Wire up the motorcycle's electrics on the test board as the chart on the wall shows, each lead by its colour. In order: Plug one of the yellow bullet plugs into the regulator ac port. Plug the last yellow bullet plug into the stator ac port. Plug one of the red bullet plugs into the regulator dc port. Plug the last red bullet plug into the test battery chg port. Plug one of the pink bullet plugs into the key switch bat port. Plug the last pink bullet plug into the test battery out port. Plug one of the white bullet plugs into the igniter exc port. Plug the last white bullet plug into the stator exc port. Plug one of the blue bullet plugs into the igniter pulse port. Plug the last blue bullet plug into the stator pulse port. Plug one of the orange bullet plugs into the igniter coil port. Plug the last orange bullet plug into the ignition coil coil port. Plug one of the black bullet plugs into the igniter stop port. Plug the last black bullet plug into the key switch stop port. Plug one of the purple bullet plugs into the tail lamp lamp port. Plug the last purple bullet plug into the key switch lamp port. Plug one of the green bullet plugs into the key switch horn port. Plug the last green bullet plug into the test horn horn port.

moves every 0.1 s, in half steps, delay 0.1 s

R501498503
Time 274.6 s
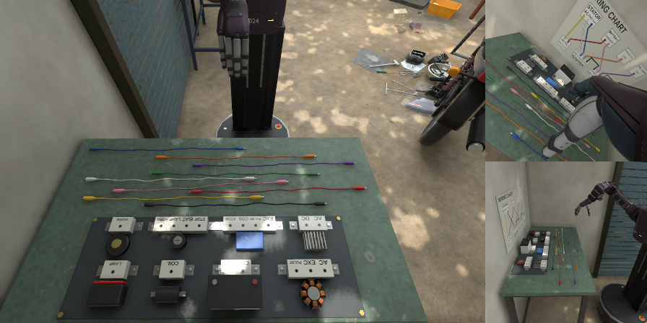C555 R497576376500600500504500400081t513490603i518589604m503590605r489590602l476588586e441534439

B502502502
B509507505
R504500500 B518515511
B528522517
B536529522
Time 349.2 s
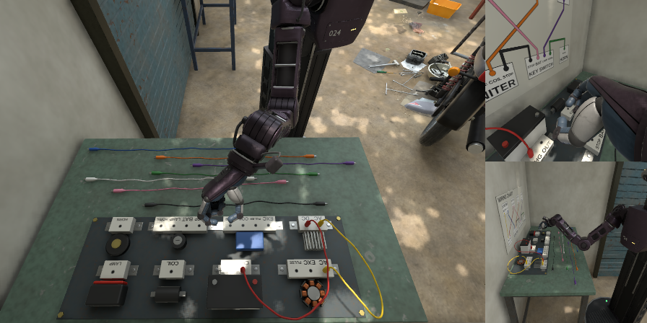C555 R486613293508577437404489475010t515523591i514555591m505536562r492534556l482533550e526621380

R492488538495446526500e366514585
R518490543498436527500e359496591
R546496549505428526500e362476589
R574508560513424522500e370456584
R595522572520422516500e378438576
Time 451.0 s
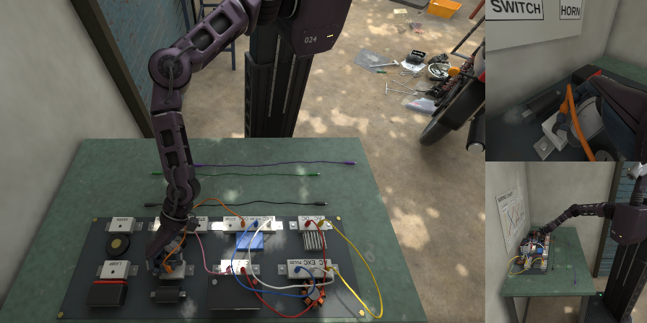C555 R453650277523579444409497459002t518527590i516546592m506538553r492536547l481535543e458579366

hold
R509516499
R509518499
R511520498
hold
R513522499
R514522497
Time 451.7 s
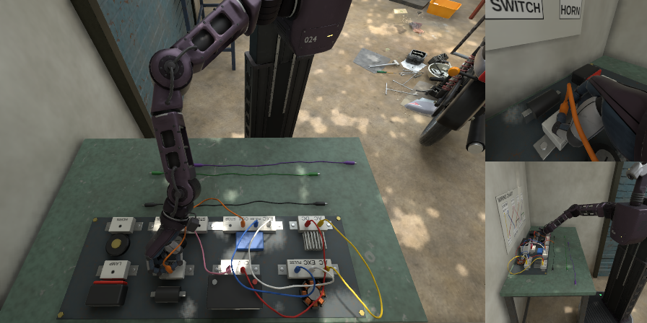C555 R454650277523579443409497459002t518527590i516546591m506538553r492536547l481535543e459580366

hold
hold
hold
hold
hold
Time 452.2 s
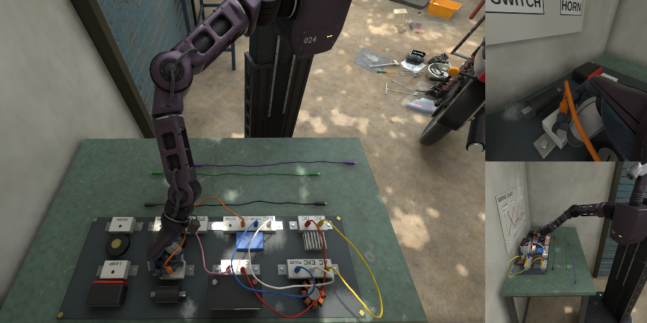C555 R454652277523580444409497459002t519528590i516547591m506538553r492536547l481535543e459580366

R508502501
R504496501
R502494501
hold
hold
hold
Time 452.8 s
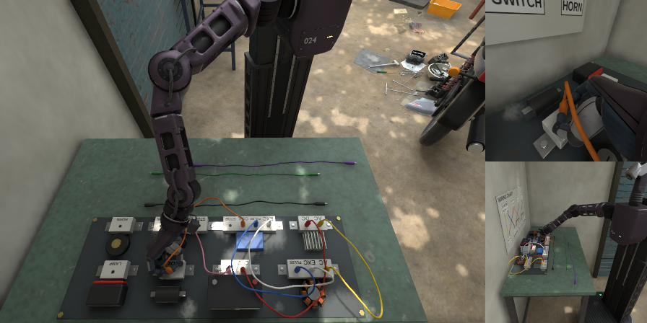C555 R454652277523580445409497458002t518528590i515546592m506538553r492536547l481535543e459580366

R504498501t500512493i503488492
Rt501500500i500499500
Rt500498500i500502500
R501496503t500495500i499504500
R498488510t499493500i499509499m500499502r500500501l500500501
R492474521501500503500t497496500i499509499m500499506r500498505l501498504
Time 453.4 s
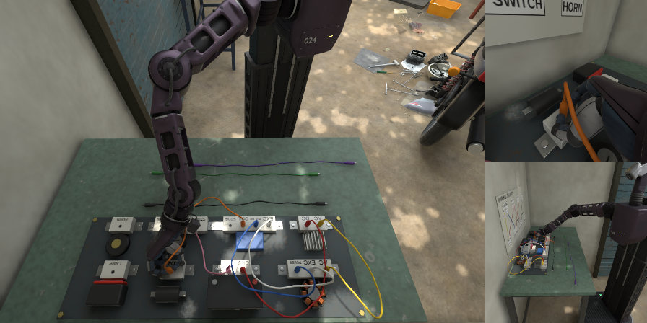C555 R454651277523580444409498458006t518525590i515550592m506538553r492536547l481535543e459580366

R484452537507494511500t497500500i499505499m500498506r500499503l501499503
R480436548515486523500i500501500m500499506r500498505l501499504
R478432554524474539500i500499500m500500504r500499504
R479440552532464552500t499501500i500499500l500500502
R476456553538460559500m500501502l500500501
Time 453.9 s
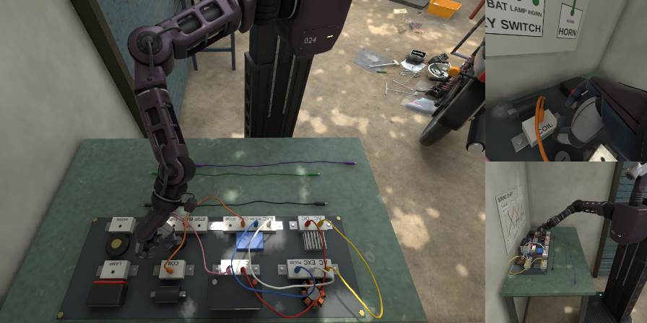C555 R449639287513589456416486447010t515523590i514556591m506536561r492534554l482534548e450571375

R473472554539460561500r500500501l500500501
R473488556539460561500r500500501
R473500556539458561500l500500501
R475508557539460561500
R475512555539460561500
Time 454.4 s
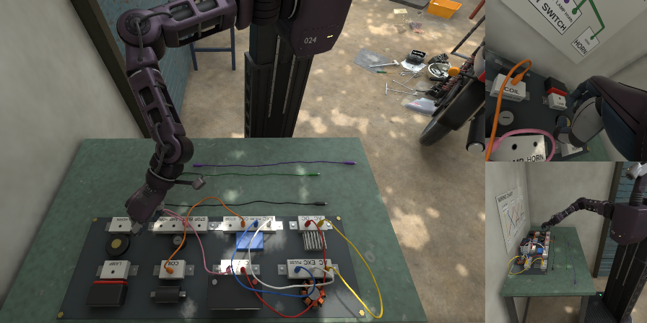C555 R441635301474595485451473417010t515524590i514556591m506537562r492534555l482534549e444567383

R475516557539460561500l501499501
R472520558539460561500
R471522560538462559500
R471522560535464554500
R477518549526474540500
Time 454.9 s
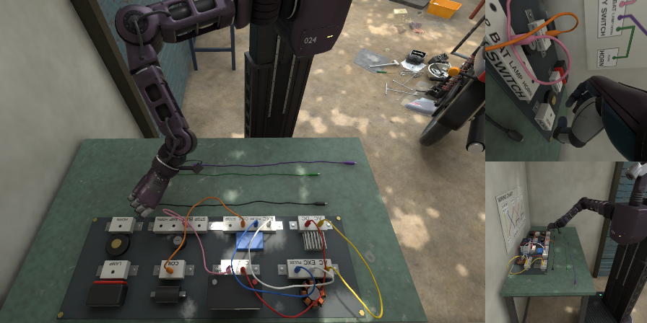C555 R433639315432573497493489401010t514524590i514556591m506537562r492534555l482533550e441567389

R482512536517482528500
R493506519
hold
R502500501500500500500
hold
hold
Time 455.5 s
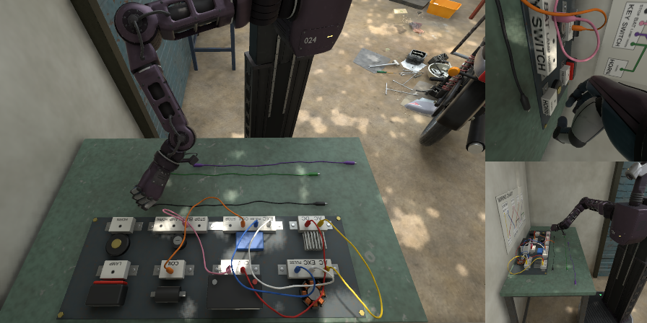C555 R429641321421561496505500400010t514524590i514556591m506537562r492534555l482533550e440567391

R502512501
R501530503
R500556504502500501500
R500572504502502501500
R503564503
R504546501
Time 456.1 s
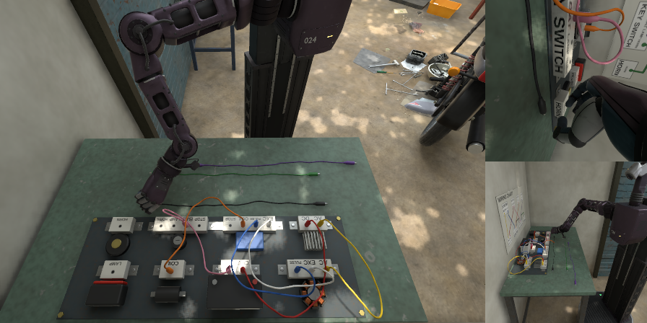C555 R429650322421561496505500400010t514524590i514556591m506537562r492534555l482533550e443570386

R502528501
R501520503
R502510501
R502504501
hold
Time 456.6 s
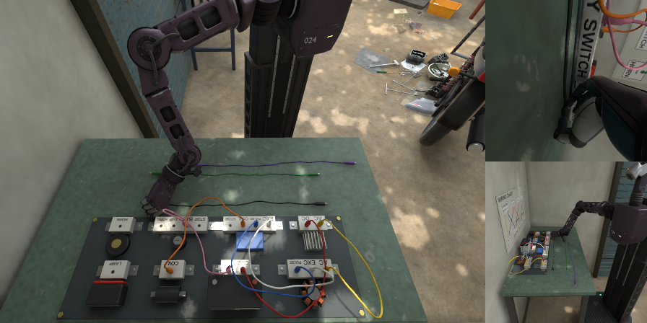C555 R429658322421561497504500400010t514524590i514555591m506537562r492534555l482533550e445574382

hold
Rt501504500i501495500
hold
hold
Ri501495500
Ri501495500
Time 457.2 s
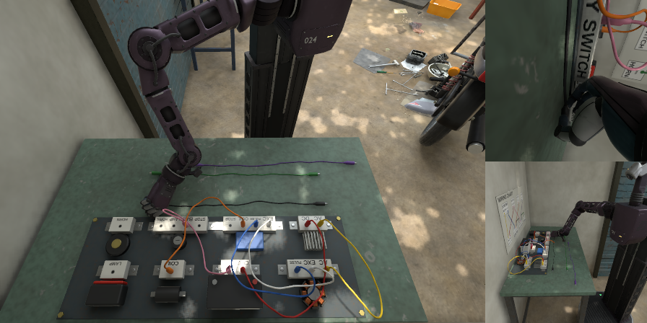C555 R429658322421561497504500400005t514527590i515553592m506537562r492534555l482533550e446574382

Rt500497500
Ri501494499
hold
R500504504i501494499
Ri501495500
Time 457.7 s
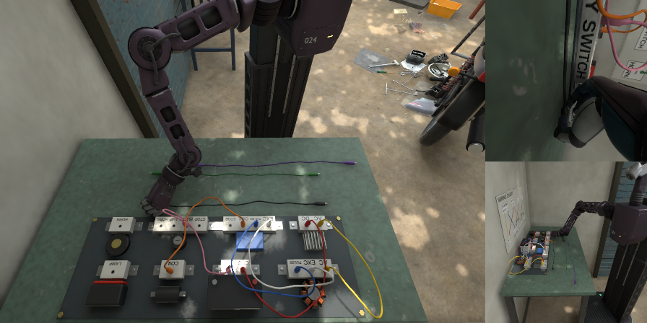C555 R429658322421561496504500400006t514525590i515550592m506537562r492534555l482533550e446574382

Ri500495500
Ri501495499
Rt500501500i500498499
Rt501510496i502490494m500500499r500500499l500500499
Rt503518491i504483488m500500497r500500497l500500498
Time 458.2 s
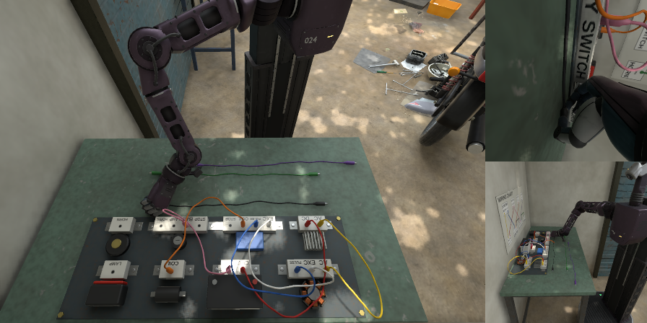C555 R429657322421561496504500400005t514524590i515547592m506537562r492534555l482533550e446574382

Rt503522487i505479483
R500496504m500500497l501500498
R500484504t503522486i505478483m500500497r500500498l501500498
R502460501497504497500r500500498
R510434497492508486500t503518489i504481486m500500497r500500498l500500498
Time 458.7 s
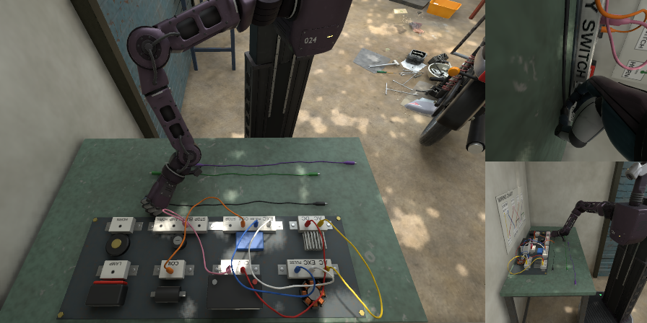C555 R429657322421561497504500400002t514527590i516546592m506537558r492534552l483533547e445573383

R518414496484516473500t502514492i503485489r500500498l500500498
R528404493477524459500t502511494i503487491m500500497r500500498
R541404488470532448500t502514492i503485489r500500498l500500498
R555416484469536441500t503516490i504483487m500500498r500501498l500501498
R569434481467536441500t503519489i505482485m500501498
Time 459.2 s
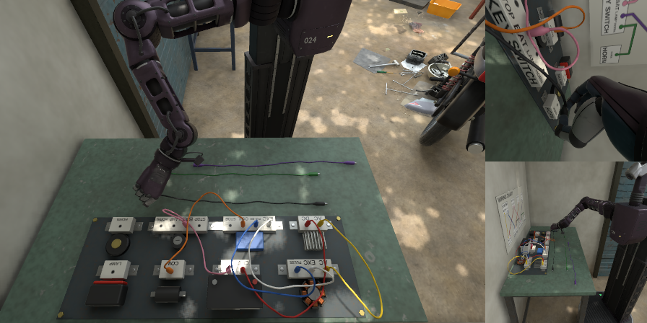C555 R433640321435576498491489401002t514527590i515546593m506537555r492534550l483533545e439565394

R579456478467536441500t503521487i505480483
R588474477467536441500t504522485i506479481r499501499l500501499
R592488477465536438500
R592498477465536438500
R594502477467536439500r500501499l500501500
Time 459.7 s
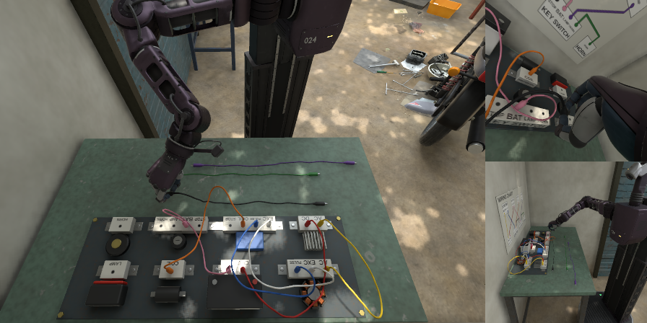C555 R453628316478597486452477415002t514527590i515546592m506538552r492535548l482534543e439564394

R598504477467536441500
R601506476467534441500
R600520473469532446500t502520487i505480483e529514440
R591544472473528452500t502522485i505479481
R572556473481522465500
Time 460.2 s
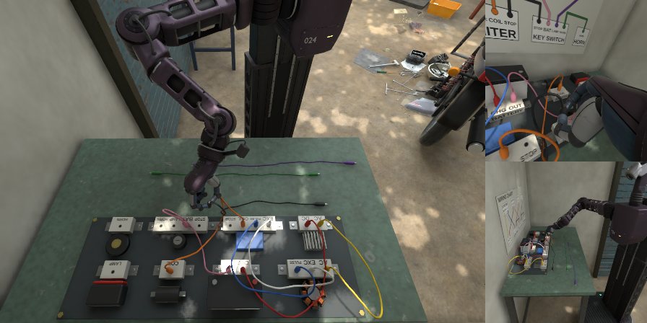C555 R480630308522587457419491442002t516527591i515546592m506538552r492536547l482535543e444567383

R540556483t502521487i505479484
R516536491496504494500t501517491i503483489m500501499r500501499l500500499
R504516500t501513494i503486492
R501504503i503486491
Rm500499501
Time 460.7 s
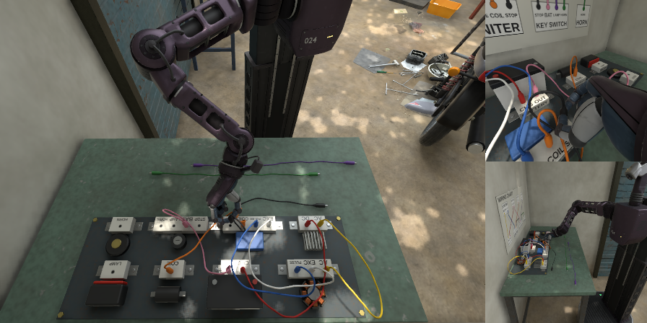C555 R490640304530579447413500451002t515527591i516546593m506538552r492536546l482535542e451572373

hold
hold
hold
hold
hold
